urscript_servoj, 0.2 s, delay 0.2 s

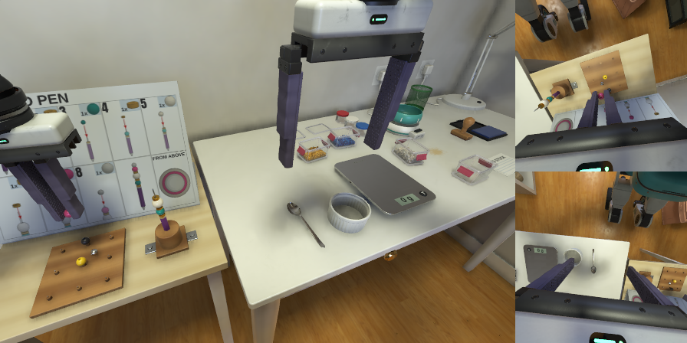R joints 144 44 -114 102 -51 98 -127, 384 -215 1022, 0 0 -100, 0 100 0, 128. L joints 121 31 -117 82 117 -85 37, 522 192 894, 0 0 -100, 11 99 0, 15. Torso joints 215. Base. Camera 152 -28 1197, 75 -25 -61, -32 -95 0
servoj([2.5119, 0.7640, -1.9852, 1.7869, -0.8827, 1.7146, -2.2112]) # right
rq_move(0) # right
servoj([2.1049, 0.5410, -2.0400, 1.4296, 2.0427, -1.4764, 0.6477]) # left
rq_move(225) # left
set_torso([0.215])
set_base([0.000, 0.000, 0.0000])

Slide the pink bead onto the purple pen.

servoj([2.5127, 0.7642, -1.9847, 1.7855, -0.8818, 1.7158, -2.2118]) # right
servoj([2.1506, 0.3466, -1.9685, 1.3126, 2.1378, -1.5519, 0.7403]) # left
rq_move(235) # left
